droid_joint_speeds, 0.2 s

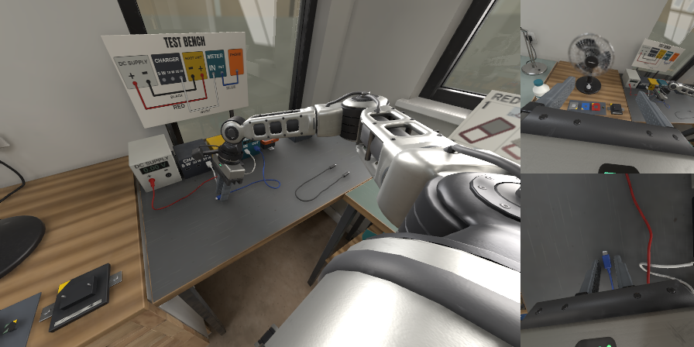R joints 83 52 -95 96 98 -65 -44, 469 -189 17, 3 33 -94, 100 -9 0, 26. L joints 121 121 -42 129 -53 82 11, 209 368 437, 92 -26 -29, -27 -96 2, 110. Torso joints 421. Base. Head -39 41. Camera 106 -53 422, 59 -47 -66, -63 -78 0

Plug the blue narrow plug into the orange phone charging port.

[-0.14, -0.02, 0.10, -0.03, -0.09, 0.01, 0.00, 0.77, 0.05, 0.08, -0.09, 0.06, 0.01, -0.03, -0.04, 0.00, 0.021, 0.000, 0.000, 0.00, 0.00, 0.00]
